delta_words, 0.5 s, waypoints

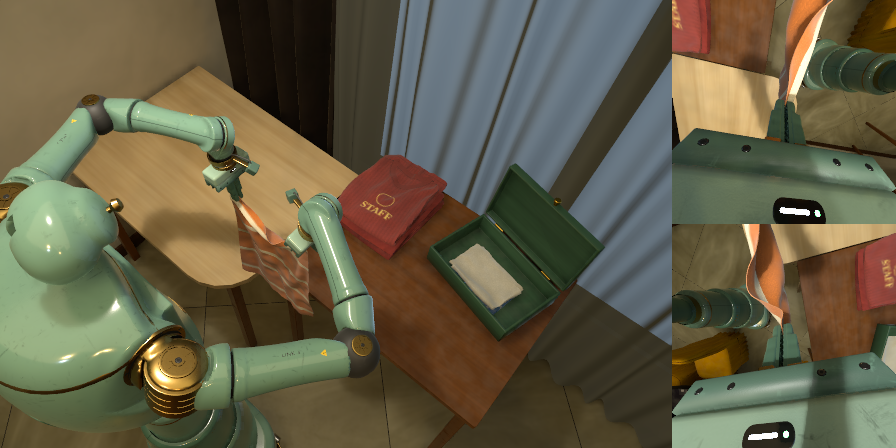R -66 1126 656, -23 95 20, 65 0 76, 2. L -235 1124 802, 11 99 -9, -66 0 -75, 2. Base. Camera 1615, 1 84 54, 100 -2 0

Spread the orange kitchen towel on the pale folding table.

R right 2 down 1 tipaway 0 open 2 L right 2 tipaway 0 close 2 B494520499
